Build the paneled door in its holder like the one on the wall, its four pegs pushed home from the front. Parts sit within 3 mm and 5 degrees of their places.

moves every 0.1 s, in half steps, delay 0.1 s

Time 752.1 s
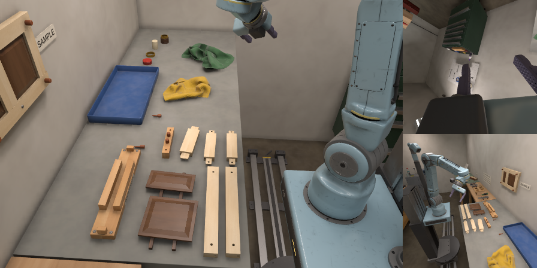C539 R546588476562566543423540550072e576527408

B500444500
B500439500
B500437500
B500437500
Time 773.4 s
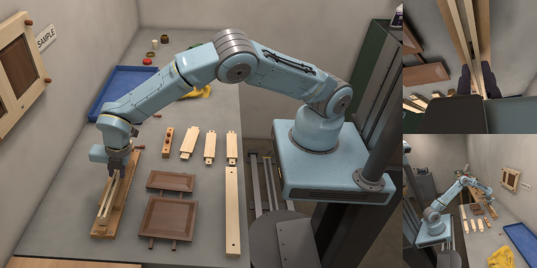C539 R437671409496600499400496505019e510581418

R497512500
R500508500
hold
hold
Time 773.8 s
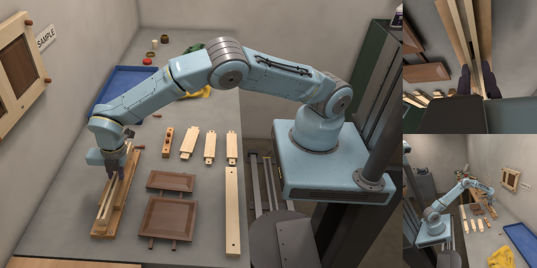C539 R437673409501600498400501505019e509583419

hold
R499506498502500499500
R499510498
R499514498
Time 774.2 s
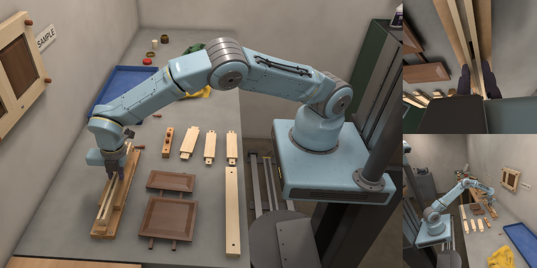C539 R437674409502600499400502505019e508585419

R500512500501500502512
hold
R502502499
hold
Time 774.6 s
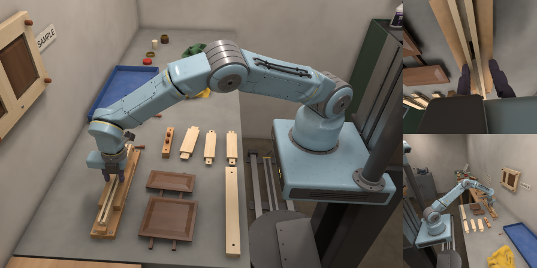C539 R437676409501600500400501506032e508585418

hold
R500500500
hold
R501498502502500499500
R504482502504500499500
R511466505509502499500
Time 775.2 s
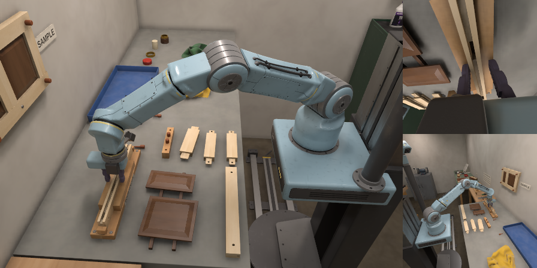C539 R437675409501600501400501506032e509584418

R530462525516502498500e529466479
R549466551522504496522
R564468567525504497500
R567468575525504497500
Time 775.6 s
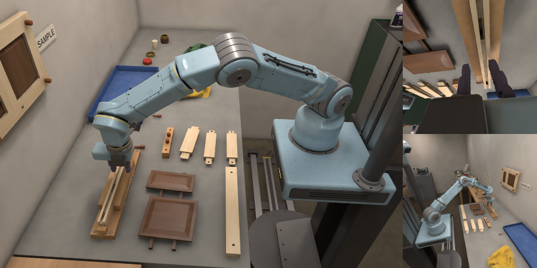C539 R445668416503599513400502508036e516575414

R572472579526504496500
R575476579529504496500
R575486579529504496500e543472474
R576494581529504496500e536482471
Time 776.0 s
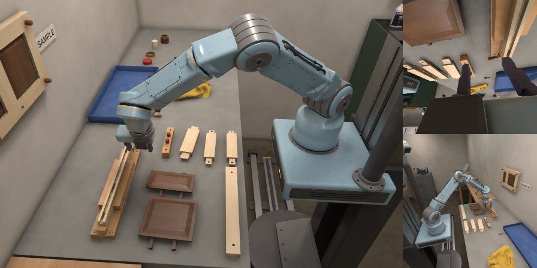C539 R460662433506594532401502511054e526566411

R575504579528504497500e527492473
R574514578528504497500e520502470
R572524576528504494500e511518467
R570530576528504494500e505530462
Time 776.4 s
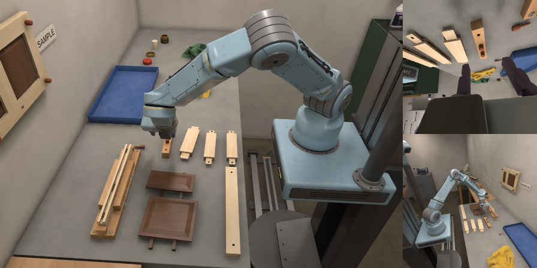C539 R474663448508587549401501514054e530565406

R566532571525504497500
R563532566523504498500
R553530556522504499500
R541526542519502499500
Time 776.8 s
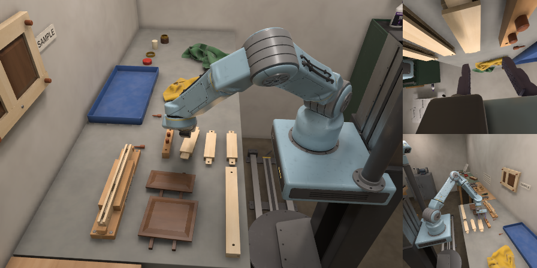C539 R490670466512575565402501518054e529574397

R522524524513502498500
R507524510509502499500
R498516501504500499500
hold
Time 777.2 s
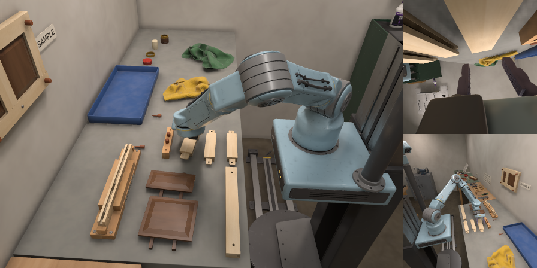C539 R494675470514569571402500520054e528581394

R500500500
hold
R500502500
R500514500
R499528498
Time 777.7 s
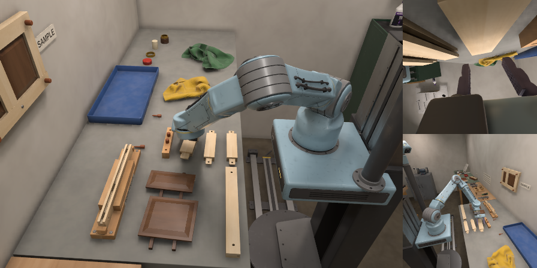C539 R494676470514568572402500519054e527582393

R499534498
R497532500
R496524501
R496514501
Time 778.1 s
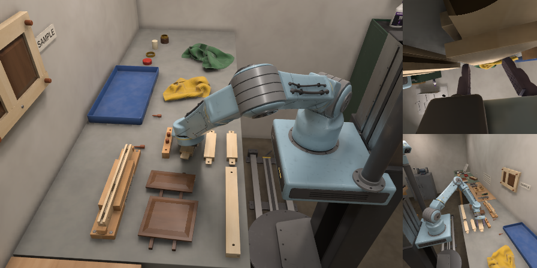C539 R494682470514568572402500519054e524587393

R498506501
hold
R500500500
R500500500500500500460
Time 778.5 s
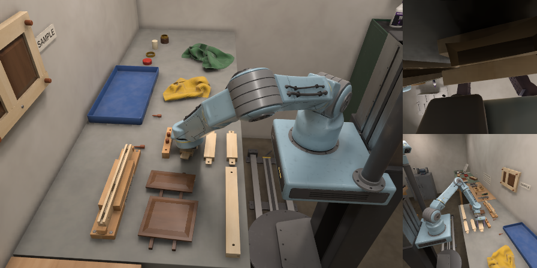C539 R493684470514568572402500519054e523588393

R500500500500500500460
R500500500500500500460
R500500500500500500490
R500500500500500500490
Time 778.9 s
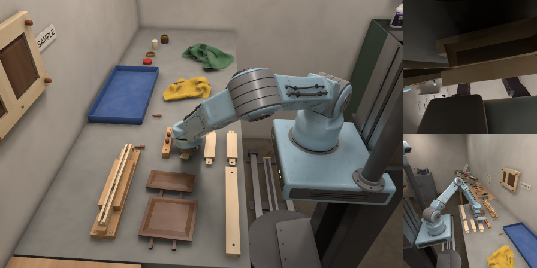C539 R493684470514568572402500519043e523588393

R500500500500500500490
hold
hold
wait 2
R499482498495506506500
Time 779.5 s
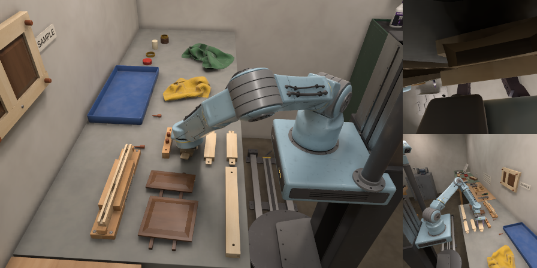C539 R493684470514568572402500519043e523588393

R498466494488514514500e513450518
R484458475480520524500e518434529
R465458451475526530500e523428532
R452458434473530534500e525432531
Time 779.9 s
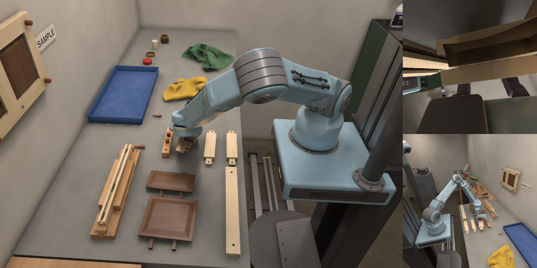C539 R489676464511579560407488534043e527575398

R446460426473530537500e526442528
R440462420469532540500e526450523
R438462419469532540500
R437462420469532540500
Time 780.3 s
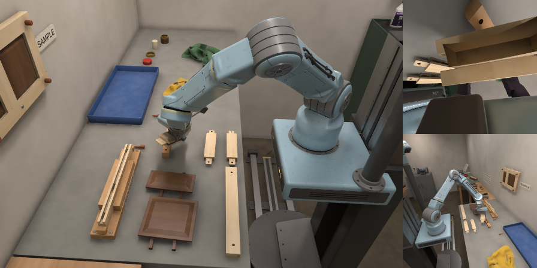C539 R477668448498592540424473559043e533565403

R438466419469532540500
R437468420469532540500
R436470418471530538500
R434474419471530538500
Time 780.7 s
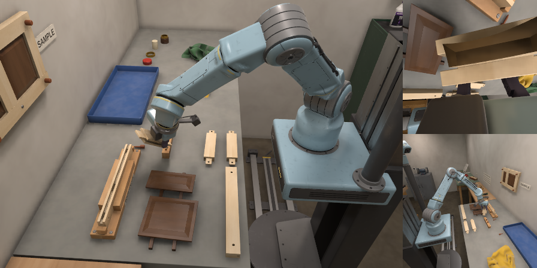C539 R463660430478595521449470581043e537560404

R433476418469532540500
R435478417469532540500
R433478415471530538500e507518473
R434480419471530538500e505526466
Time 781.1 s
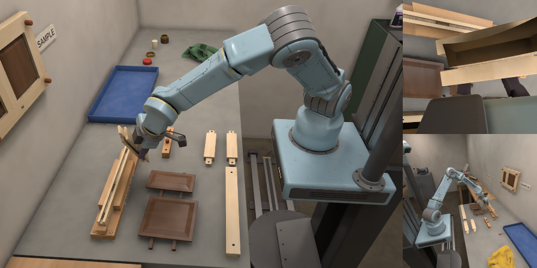C539 R448655411455589508478480596043e538562400

R439484426473528537500
R447486437476524532500
R459492451482520526500
R473506473486516518500
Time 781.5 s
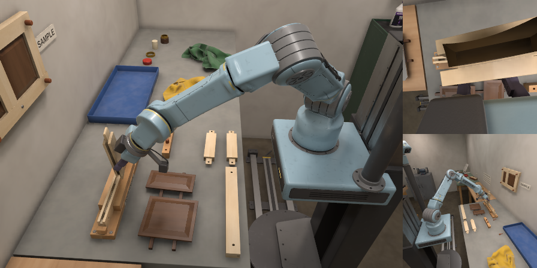C539 R437653397436577503500496600043e539568394

R486514491491510511500
R493512500
R498504501500502503500
hold
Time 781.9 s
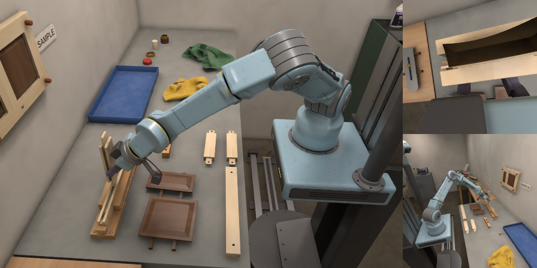C539 R435655396432573503505500600043e537569394

hold
R500510500
R498520501501498502500
R494520502
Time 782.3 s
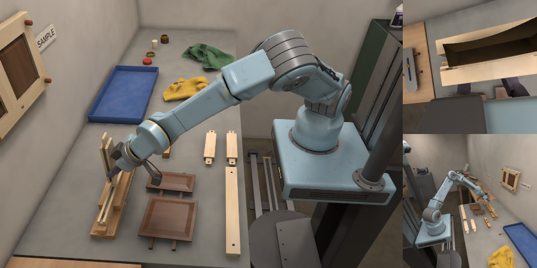C539 R435657396431573504505500600043e535570395

R490514503501500502500
R494512499
R499510498
R500510500
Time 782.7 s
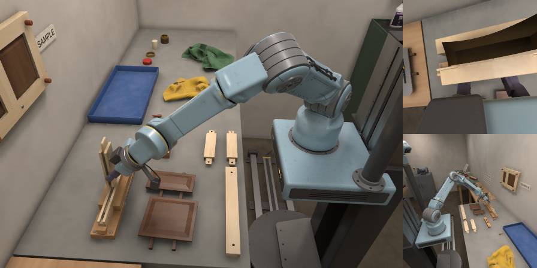C539 R434660396431572504505499600043e533571396

R500514500
R500520500
R500522500
R500514500
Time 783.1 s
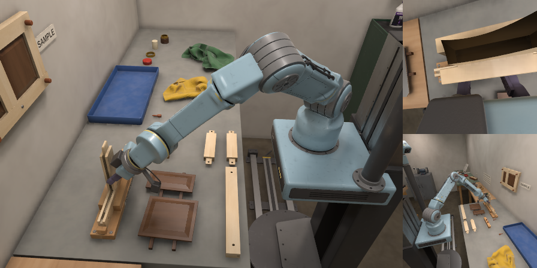C539 R434664396431572504505499600043e531572397

hold
hold
hold
R500502497500500500513
R502502496502498499500
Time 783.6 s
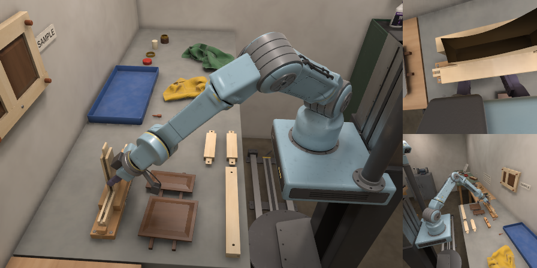C539 R434664396431572504505499600043e531572397

R515498494505494494500
R532492497511490487500
R556492509516482478500
R577492528523476471503
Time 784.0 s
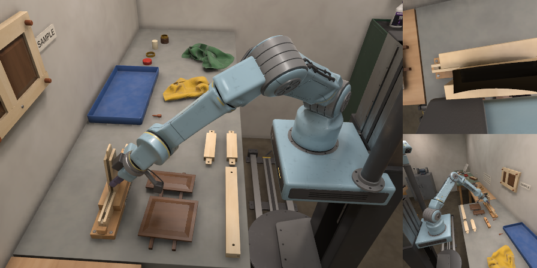C539 R439664396437578504497492600049e535571395

R578496550528472467497
R571514564531470465500
R573514573531468465500
R574512572531468465500e509482509
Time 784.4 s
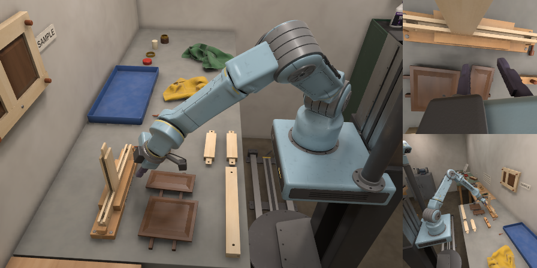C539 R456665409456589510471475592046e539564397

R572514572531470465500e510490503
R573514570529470464500e507492503
R574512575530468463500e507494503
R573512573531468465500e504498499
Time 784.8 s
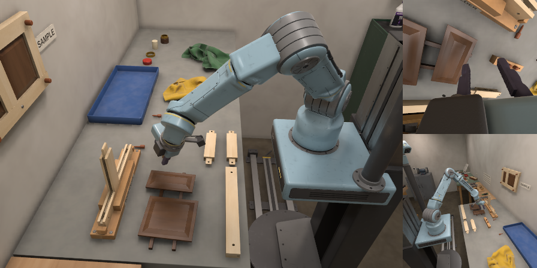C539 R472667425476594523443467575046e541562398

R573512573531470465500e505502494
R573510573530470466500e505506489
R573510573530470466500
R572510572530470466500
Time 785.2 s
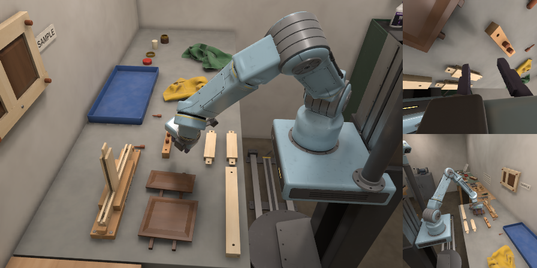C539 R488670441492591541420470552046e542563397

R569510571531470465500
R569508571530470466500
R567508568528470467500
R561508564527472468500
